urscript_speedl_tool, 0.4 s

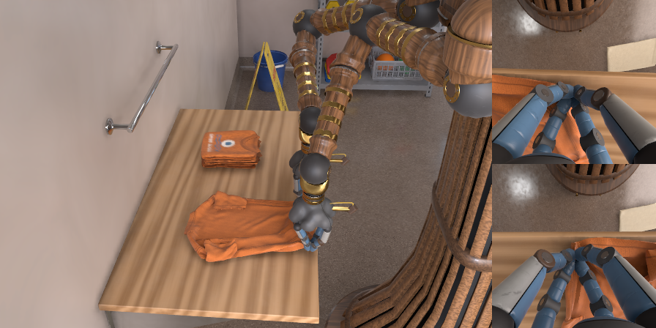R 174 1041 1285, 0 100 -6, -76 -4 -65, 1, tips 0 -9 180, 13 1 179, -1 11 179, -9 1 180. L 159 1042 1070, 1 100 5, 65 3 -76, 2, tips 0 8 181, 10 -1 179, 2 -13 177, -6 -3 182. Base. Camera 1080, -2 57 82, 100 3 0

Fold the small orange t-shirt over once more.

speedl(in_tool([-0.016, -0.025, 0.022, 0.03, -0.02, 0.00]), a=5) # right
rq_move(255) # right
set_thumb([0.000, 0.000, 0.000]) # right
set_index([0.000, 0.000, 0.000]) # right
set_middle([0.000, 0.000, 0.000]) # right
set_ring([0.000, 0.000, 0.000]) # right
speedl(in_tool([-0.027, 0.033, 0.014, -0.01, -0.03, 0.00]), a=5) # left
rq_move(255) # left
set_thumb([0.000, 0.000, 0.000]) # left
set_index([0.000, 0.000, 0.000]) # left
set_middle([0.000, 0.000, 0.000]) # left
set_ring([0.000, 0.000, 0.000]) # left
set_base([0.000, 0.000, 0.000])
